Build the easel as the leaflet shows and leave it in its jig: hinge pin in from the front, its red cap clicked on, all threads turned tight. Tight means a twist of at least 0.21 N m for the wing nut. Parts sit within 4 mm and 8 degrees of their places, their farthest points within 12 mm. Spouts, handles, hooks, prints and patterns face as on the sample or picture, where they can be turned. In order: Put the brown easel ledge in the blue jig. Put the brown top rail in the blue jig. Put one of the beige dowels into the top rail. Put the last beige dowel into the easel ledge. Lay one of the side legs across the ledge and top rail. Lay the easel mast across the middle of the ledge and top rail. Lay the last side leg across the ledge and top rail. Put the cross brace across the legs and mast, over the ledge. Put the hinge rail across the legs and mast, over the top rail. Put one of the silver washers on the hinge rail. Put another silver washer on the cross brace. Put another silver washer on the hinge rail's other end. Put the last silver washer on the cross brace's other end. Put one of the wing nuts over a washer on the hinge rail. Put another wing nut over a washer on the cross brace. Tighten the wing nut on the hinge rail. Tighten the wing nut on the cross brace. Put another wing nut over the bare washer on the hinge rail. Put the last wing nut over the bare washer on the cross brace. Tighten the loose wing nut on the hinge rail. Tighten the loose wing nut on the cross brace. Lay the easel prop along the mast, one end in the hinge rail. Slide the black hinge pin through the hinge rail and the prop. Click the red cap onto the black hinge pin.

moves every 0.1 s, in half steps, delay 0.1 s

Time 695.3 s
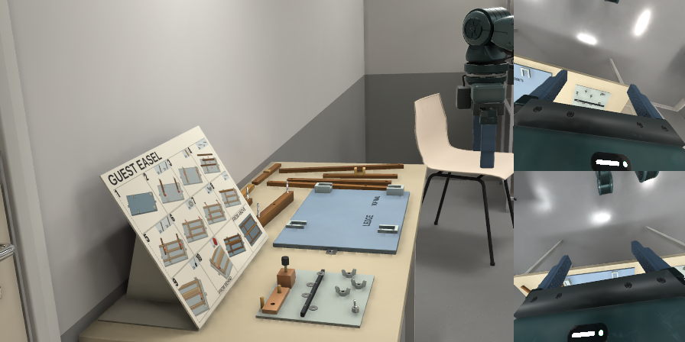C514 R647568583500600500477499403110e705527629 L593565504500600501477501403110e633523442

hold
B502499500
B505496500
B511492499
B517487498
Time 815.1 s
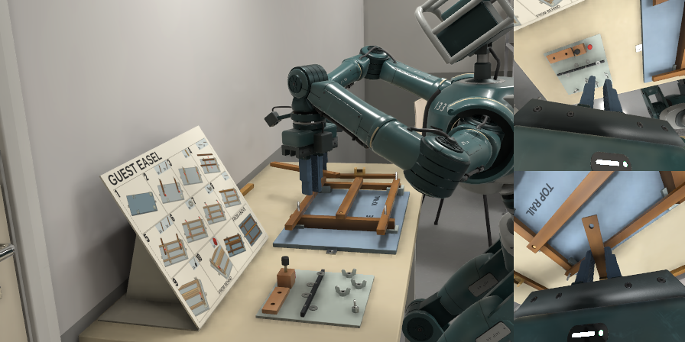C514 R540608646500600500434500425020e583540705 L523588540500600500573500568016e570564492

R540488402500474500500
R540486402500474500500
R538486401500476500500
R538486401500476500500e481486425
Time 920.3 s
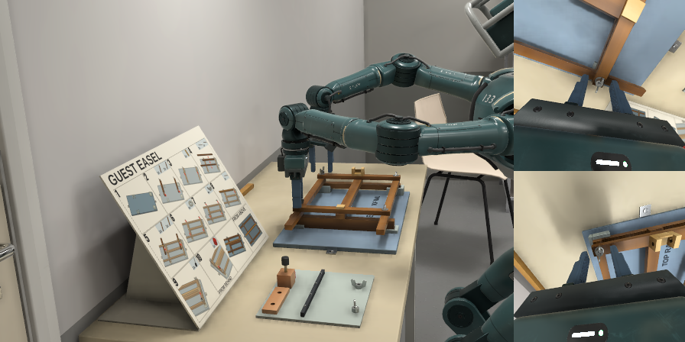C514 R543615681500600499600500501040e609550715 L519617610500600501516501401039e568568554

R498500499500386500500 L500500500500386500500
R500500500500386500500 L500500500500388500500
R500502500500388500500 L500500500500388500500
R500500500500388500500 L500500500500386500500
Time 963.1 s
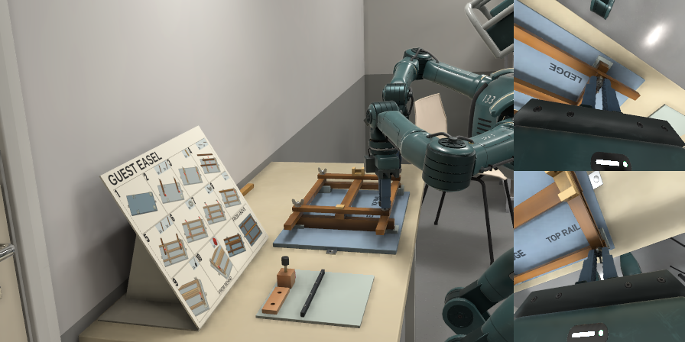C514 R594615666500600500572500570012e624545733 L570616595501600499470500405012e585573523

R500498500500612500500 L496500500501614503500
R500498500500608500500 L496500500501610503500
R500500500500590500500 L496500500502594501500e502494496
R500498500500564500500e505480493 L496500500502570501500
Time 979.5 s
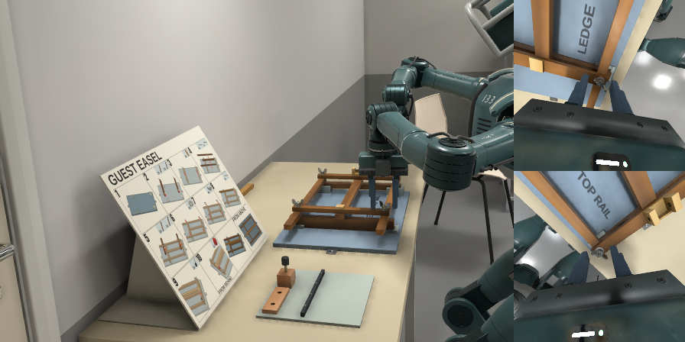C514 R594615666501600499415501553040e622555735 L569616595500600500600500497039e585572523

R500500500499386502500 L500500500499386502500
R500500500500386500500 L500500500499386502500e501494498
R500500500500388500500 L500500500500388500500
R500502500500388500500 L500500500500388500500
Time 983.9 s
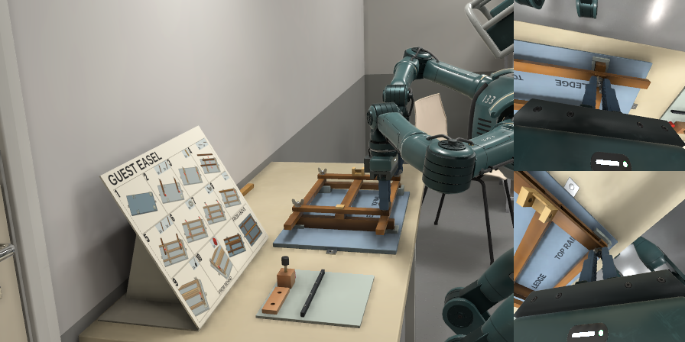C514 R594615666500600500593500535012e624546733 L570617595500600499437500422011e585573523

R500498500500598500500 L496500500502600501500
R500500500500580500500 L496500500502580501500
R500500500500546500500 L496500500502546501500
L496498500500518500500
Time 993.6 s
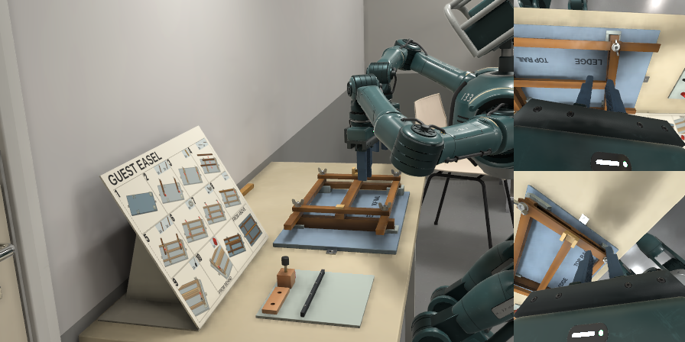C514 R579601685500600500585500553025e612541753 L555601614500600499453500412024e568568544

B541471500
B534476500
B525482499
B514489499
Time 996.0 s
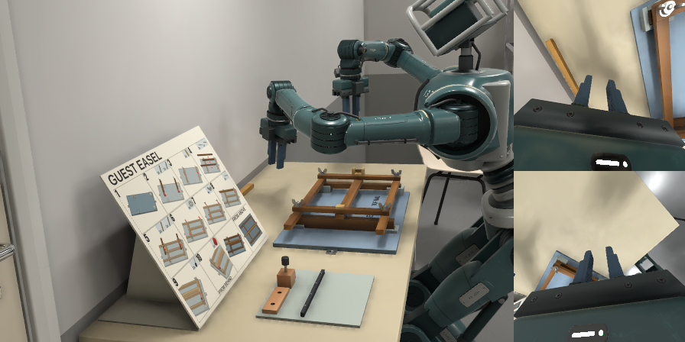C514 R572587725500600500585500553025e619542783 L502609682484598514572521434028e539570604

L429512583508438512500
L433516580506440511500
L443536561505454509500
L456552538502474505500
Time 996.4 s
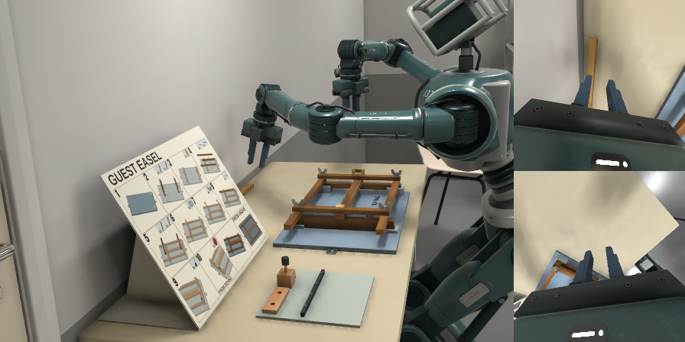C514 R572587725500600500585500553025e619542783 L490613696474596510589528464028e540570625

L471550518500488504500
L485534509
L495516502
hold
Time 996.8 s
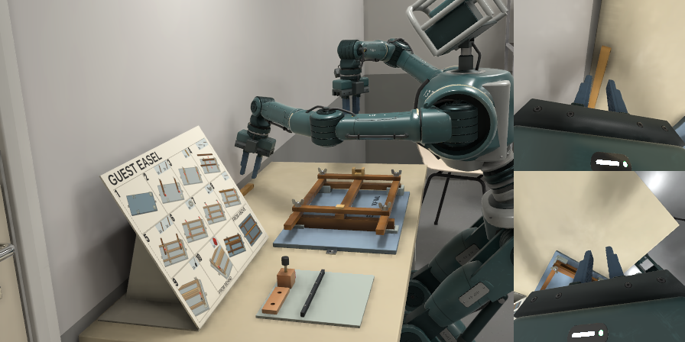C514 R572587725500600500585500553025e619542783 L486621698472596509591529469028e542573631

hold
L500500500
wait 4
R502502501
hold
hold
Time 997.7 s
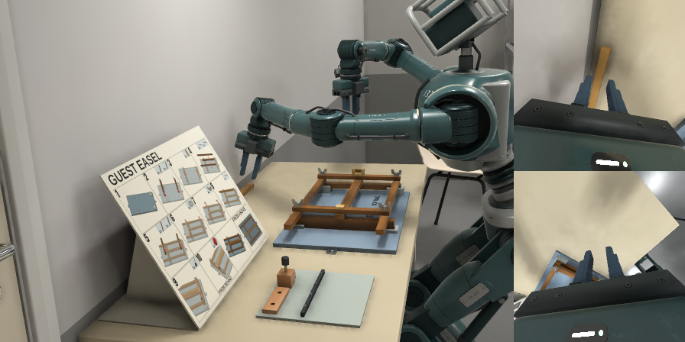C514 R572588725500600500585500553025e619542783 L486621698472596509590529469028e542573630

hold
L496512500
L493526501
L492538503
L490540504502498501500
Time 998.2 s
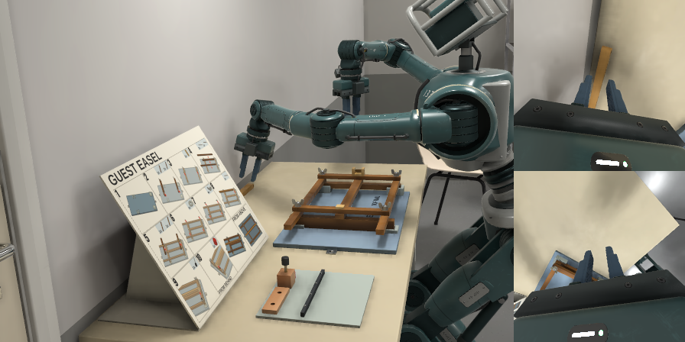C514 R572588725500600500585500553025e619542783 L485626699472596509590529469028e542576632

L490536504
L492528503
L496516500
hold
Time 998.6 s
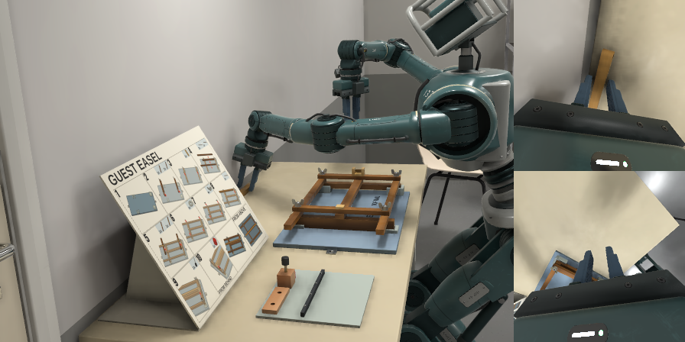C514 R572588725500600500585500553025e619542783 L484632699472595509591530470028e543579634

L498500499
hold
hold
L505500498498504495495
L510502496497506490500
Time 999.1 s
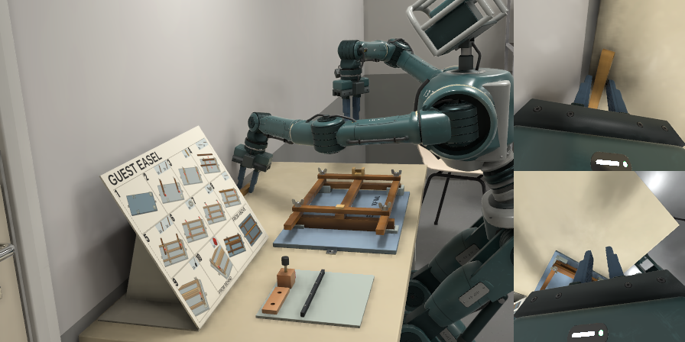C514 R572588725500600500585500553025e619542783 L484632699473596509591528469028e543578634

L513502495496508488500
L516502493493508484500
L517502494493510484500
L520502493493510484500
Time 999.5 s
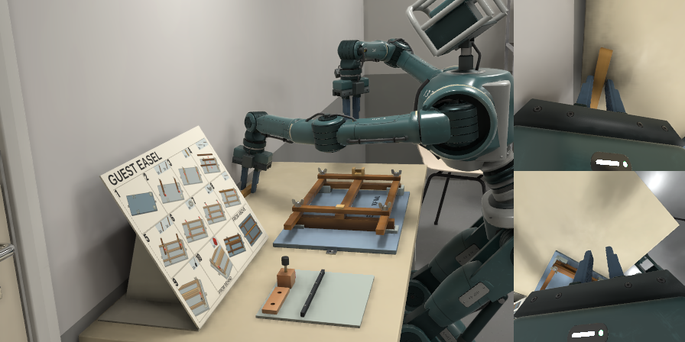C514 R572588725500600500585500553025e619542783 L487632698484598507591517462023e544578637

L521502491492510482500
L518500492492510482500
R500500500 L516500493491508485500
L514502493492506488500
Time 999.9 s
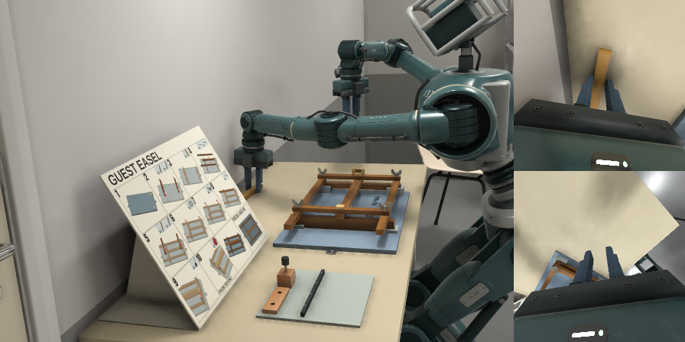C514 R572587725500600500585500553025e619542783 L491633696498600501589503455023e547577643

hold
L503500499499502497500
hold
L500500500500500500477
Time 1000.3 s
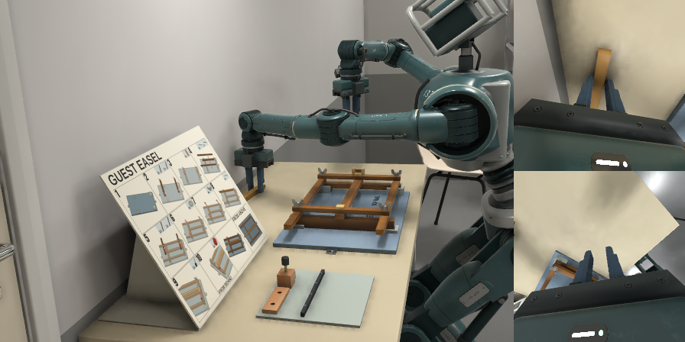C514 R572587725500600500585500553025e619542783 L492633695500600500589500454023e548576645

hold
hold
hold
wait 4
L501500498
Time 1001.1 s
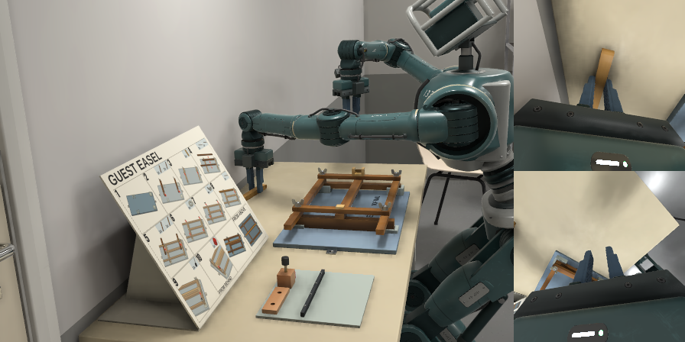C514 R572587725500600500585500553025e619542783 L492633695500600500589500454017e548576645

hold
hold
hold
L504488500
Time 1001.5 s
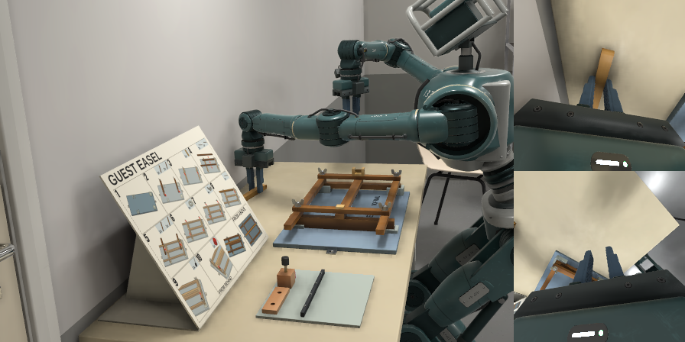C514 R572587725500600500585500553025e619542783 L492633695500600500589500454017e547577644

L509474499500498500500
L517450500
L524430499500496500500
L533418498500496500500
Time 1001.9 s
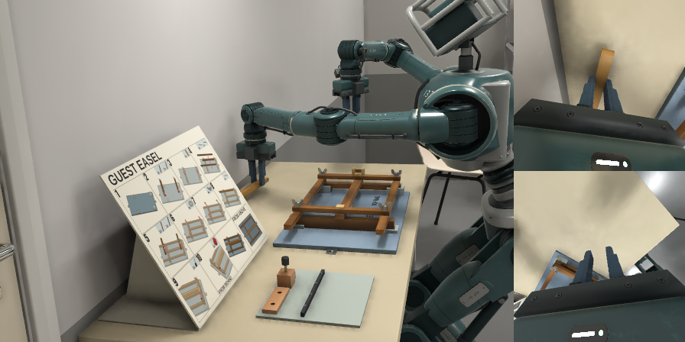C514 R572587725500600500585500553025e619542783 L496621695500600501590501456017e544573638

L541416495498494499500
L558424491498494499500
L573440485498492499500
L587462477500492500500
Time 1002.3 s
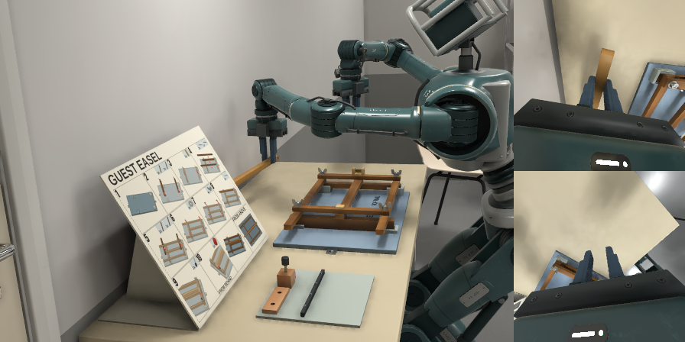C514 R572588725500600500585500553025e619542783 L507607694499600500592501460017e541567629

L597480475500492500500e488486435
L600492472498492499500e492482445
L603494471497492497500e497472449
L602498466499494497500e498478452
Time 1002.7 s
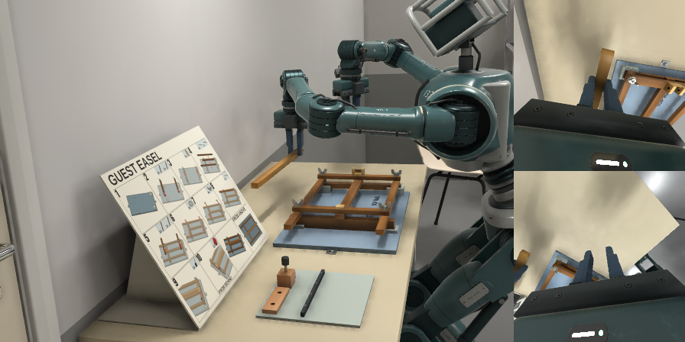C514 R572588725500600500585500553025e619542783 L528604688499600500594501466017e539564616

L598496460499494497500
L594498450499494497500
L584498442
L577500432498498499500
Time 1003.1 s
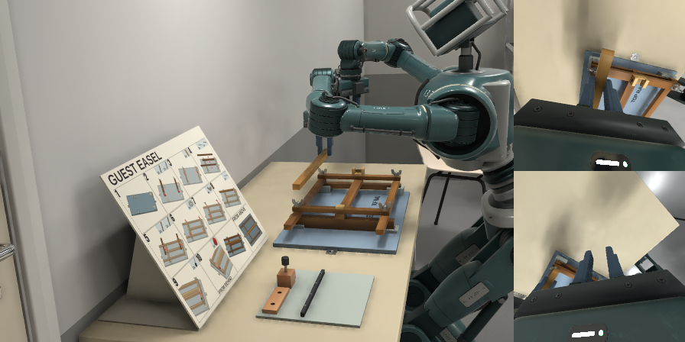C514 R572588725500600500585500553025e619542783 L550603676499600501595501470017e539562605

L571502426
L561508430
L548514440
L530518465
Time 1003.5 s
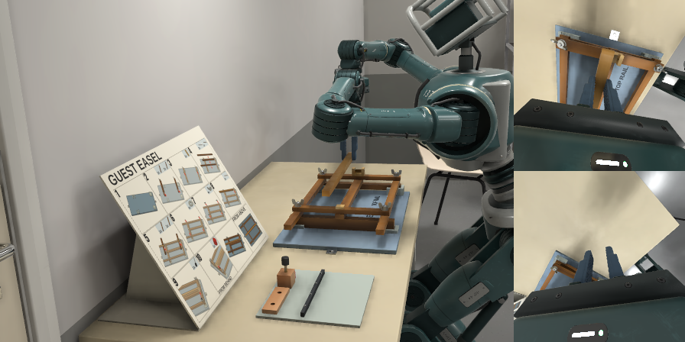C514 R572587725500600500585500553025e619542783 L563605662499600500595501470017e541563593

L511518489
L500514500
L497510501
hold
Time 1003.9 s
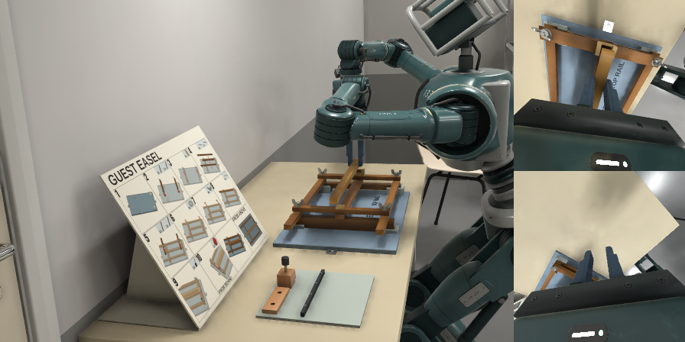C514 R572587725500600500585500553025e619542783 L563608662500600500595500470017e541565592

L500504500
hold
hold
hold
L502508501
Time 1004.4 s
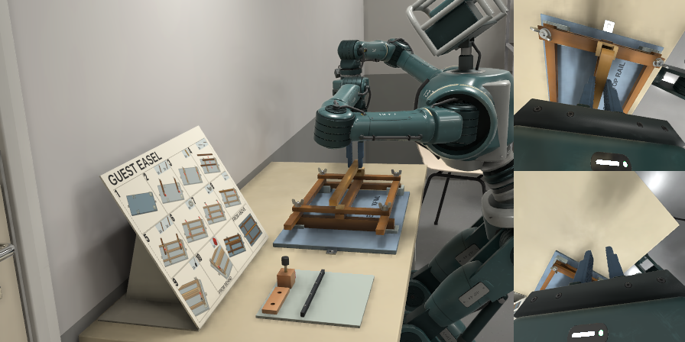C514 R572587725500600500585500553025e619542783 L563609662500600500595500470017e541565592

L501516503
L501516503
L500512500499500502500
L500510500
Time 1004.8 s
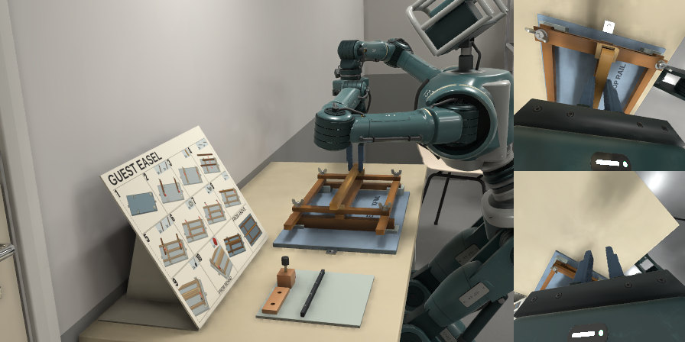C514 R572587725500600500585500553025e619542783 L563612662500600500595500470017e541567592

L500508500
hold
hold
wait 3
L500506500
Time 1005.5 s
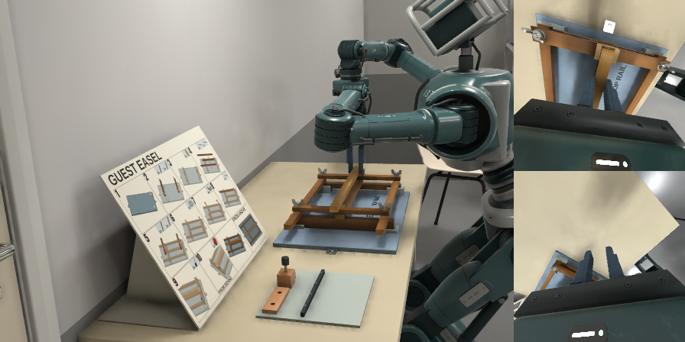C514 R572587725500600500585500553025e619542783 L563613662499600500595501470017e541568592

L500510500500500500500
L501512498
L501512498
hold
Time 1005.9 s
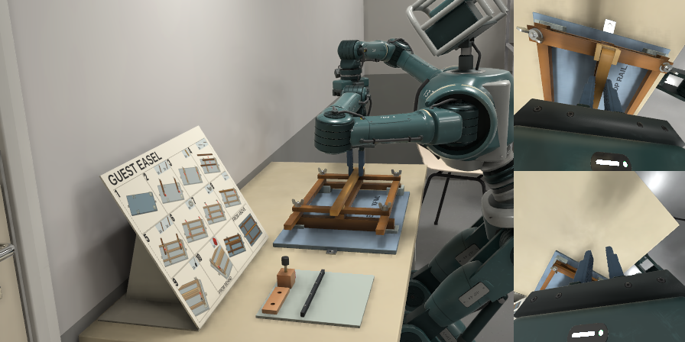C514 R572587725500600500585500553025e619542783 L563615662499600500595501470017e541569591

hold
hold
L499502502500500500510
hold
hold
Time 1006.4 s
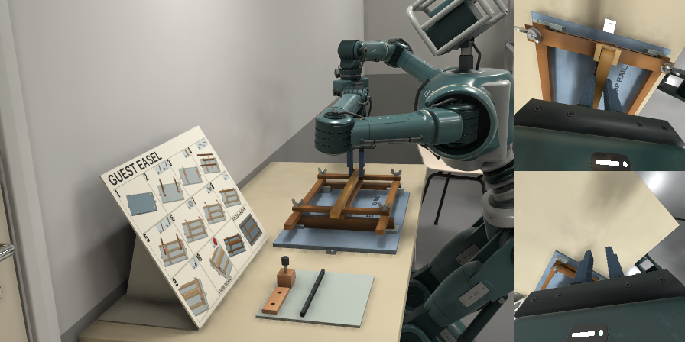C514 R572587725500600500585500553025e619542783 L563616662500600500595501470022e541569592

L500500500
hold
hold
L500486500
L500472500
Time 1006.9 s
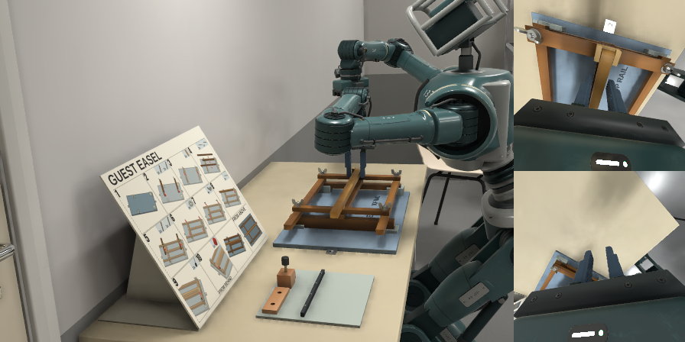C514 R572587725500600500585500553025e619542783 L563614662500600500595501470027e541569592

L500452500
L501440498e503462503
L500446500e503464499
L498464499
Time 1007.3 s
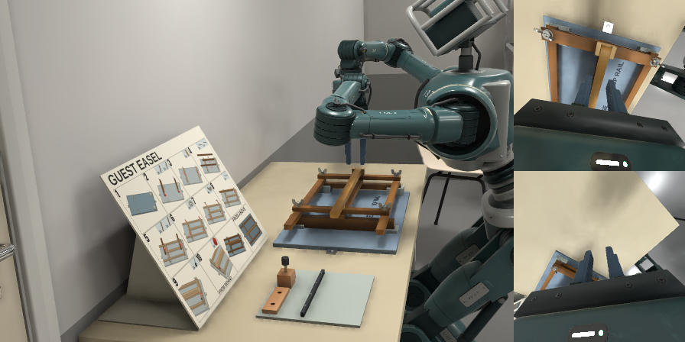C514 R572588725500600500585500553025e619542783 L563603662499600501595501470027e541562592

L498482499
hold
hold
hold
B495502500
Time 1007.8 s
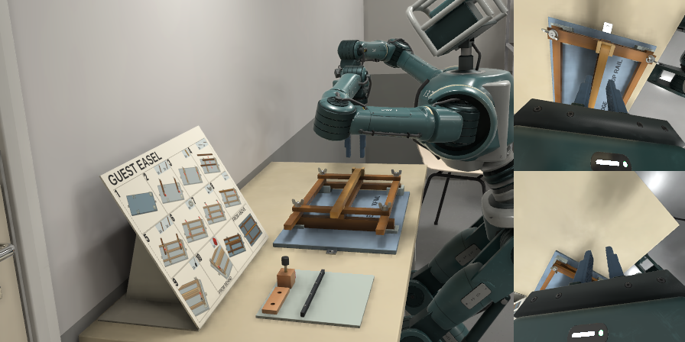C514 R572587725500600500585500553025e619542783 L563601662500600500595501470027e541561592

B484507500
B470513501
B459517501
B457517501
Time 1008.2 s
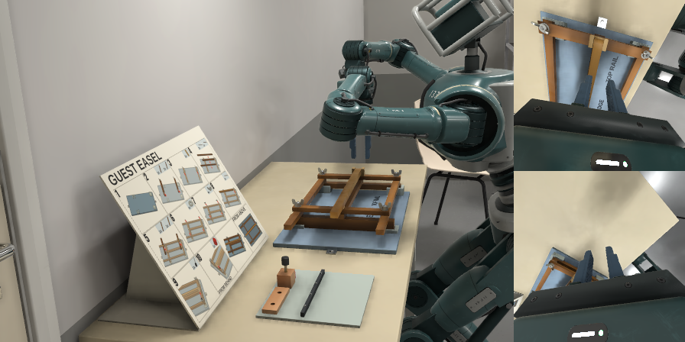C514 R581588717500600500585500553025e628542775 L572601654500600500596500470027e551561584

B465514500
B480508500
hold
hold
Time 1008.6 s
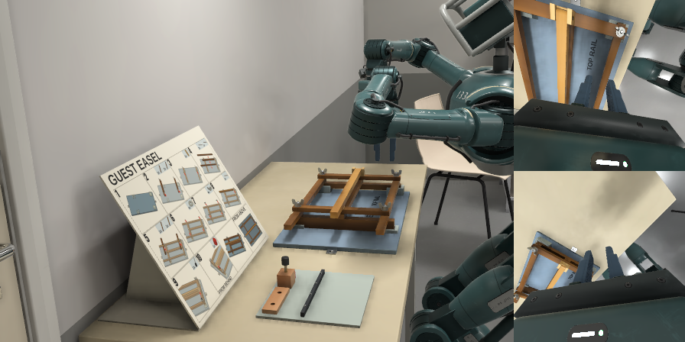C514 R590587710500600501585500553025e636542768 L581601647499600501596501470027e559561577

hold
hold
hold
hold
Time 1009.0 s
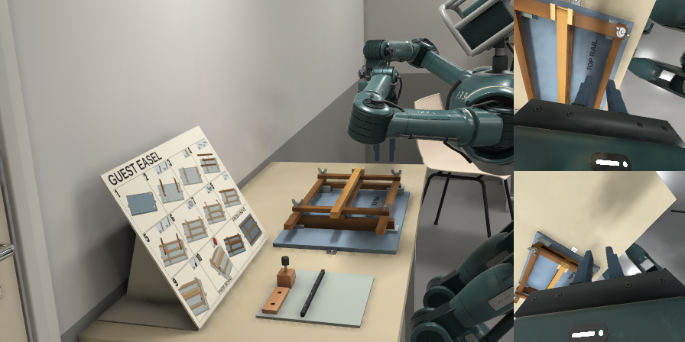C514 R589587711500600500585500553025e636542769 L580601648500600500596501470027e559561578

R504496512 L494502489497500501500
R509492530 L483502474493500501500
R519486555 L468504452488500504500e513484462
R523482576 L456508434483500506500e523462449
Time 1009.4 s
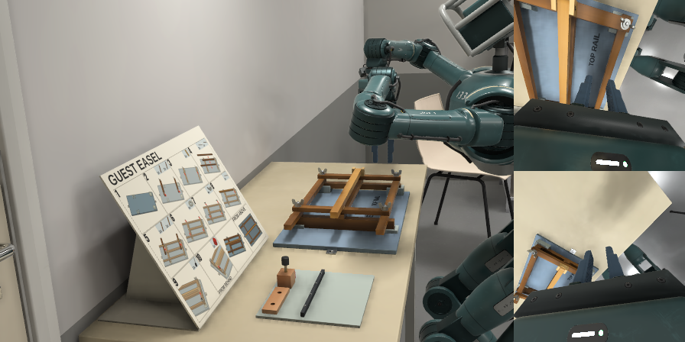C514 R591585719500600500585500553025e641544772 L575602640498600494596500470027e560560573

R526486584 L447508418477500508500e528460442
R525496577 L440508409475500509500e532464444
R515512547501500498500 L437508405473500508500e535462447
R506522517 L438506408474500506500e533466455
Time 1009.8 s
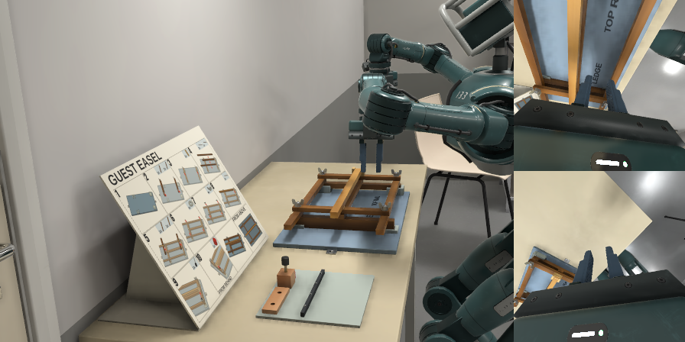C514 R596586732500600500585500553025e653549777 L563604621492597476596500470027e567552561

R499518502 L436506407475500507500e534468458
R500508500 L438506408475500509500e530478463
L439506406474500511500e527488466
L437506405473500508500e525490471
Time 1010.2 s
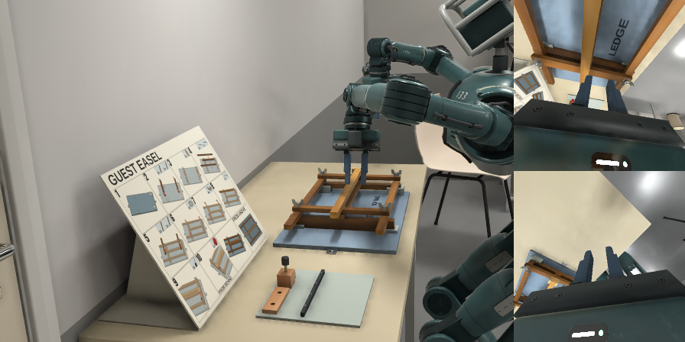C514 R596588732500600500585500553025e653550777 L550606600487590458596500471027e574547552

L436504407475500509500e519502475
L438504410475502509500e516508476
L438506410475502509500
L436504409475500509500
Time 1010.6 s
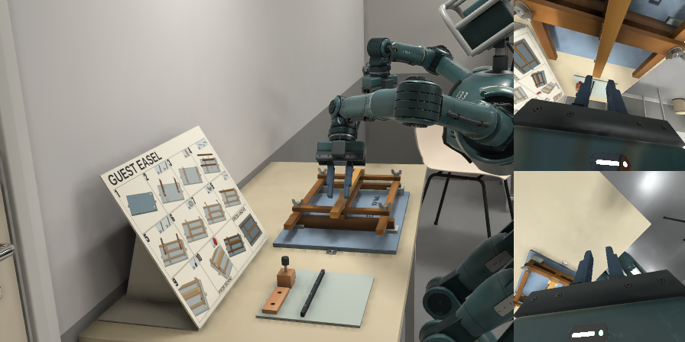C514 R596588732500600500585500553025e653550777 L538607583483581445595500470027e578548546

L436504409473500508500
L438506410472500510500
L438506410474500511500
L436504409475502509500
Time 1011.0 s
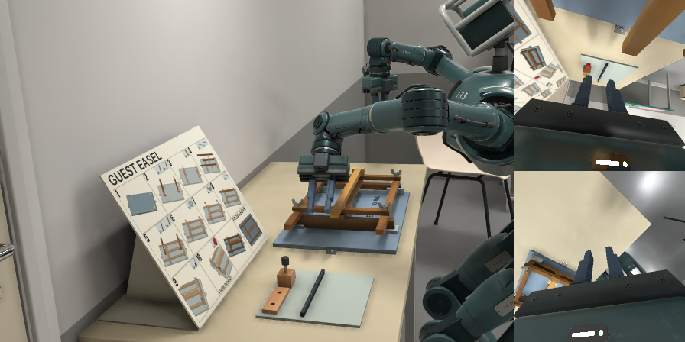C514 R596587732500600500585500553025e653550777 L524608560478566428596500471027e579552543

L436504409475502509500
L440508413477502510500e499528491
L451518419482500508500e504538484
L462528428490500504500e507540483
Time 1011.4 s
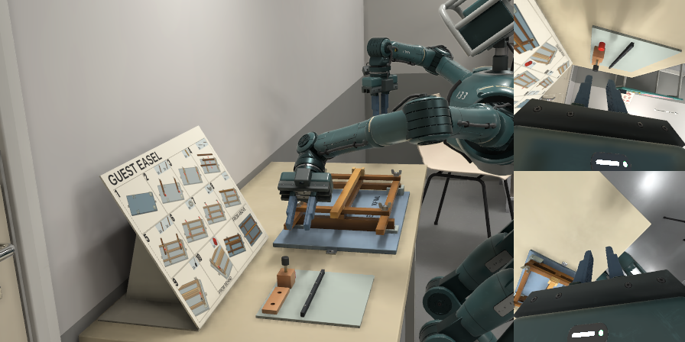C514 R596587732500600500585500553025e653550777 L513611542476554419596499471027e580557540

L475526449
L486518471
L492508488
L497504497
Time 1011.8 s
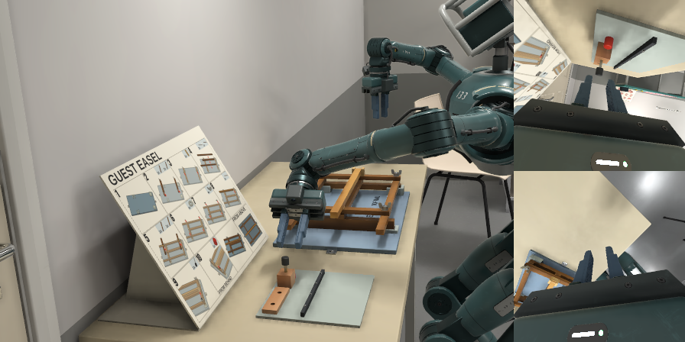C514 R596587732500600500585500553025e653550777 L510614536475553419596500471027e581561539

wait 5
L499500502
hold
hold
hold
L497506497
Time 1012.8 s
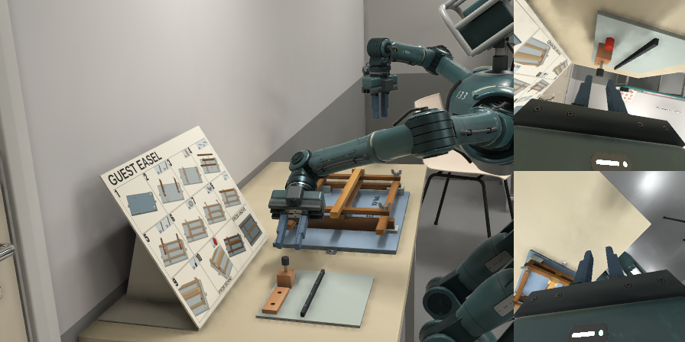C514 R596587732500600500585500553025e653550777 L510614536475553419596500470027e581561539

L496512490
L492516482
L491516475e505516493
L492516477e505516493
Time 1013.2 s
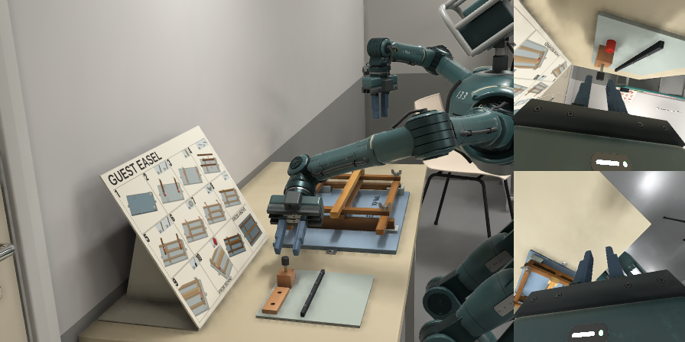C514 R596588732500600500585500553025e653550777 L509617532475553419596500470027e581563539

L496512483e502512496
L497504492
L499502497
hold
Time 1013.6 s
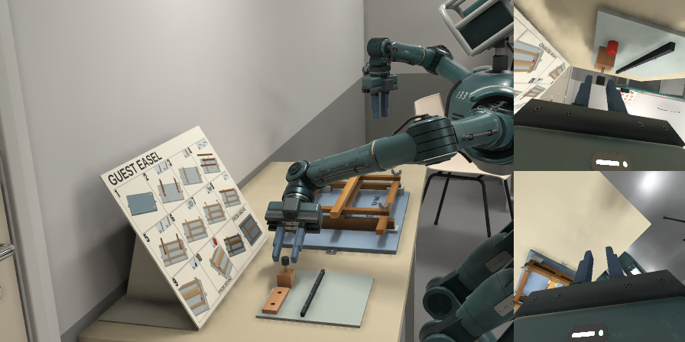C514 R596587732500600500585500553025e653550777 L508619530475553419596500470027e581564538

L500500500500500500473
L500500500
hold
hold
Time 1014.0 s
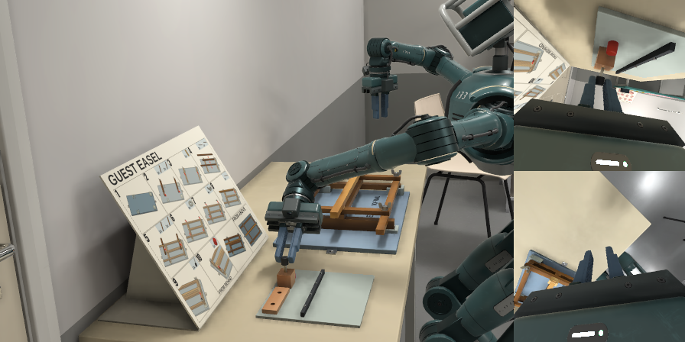C514 R596587732500600500585500553025e653550777 L508619530475553419596500471014e581564538

hold
hold
L500488500
L500472500
L500458500
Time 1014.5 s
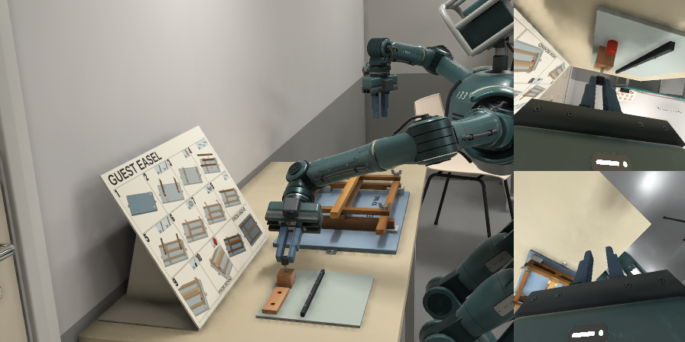C514 R596587732500600500585500553025e653550777 L508617530475553419596500471013e582564537

L499448502
L500446504502498501500
L504448510503496499500
L513454527508492497500
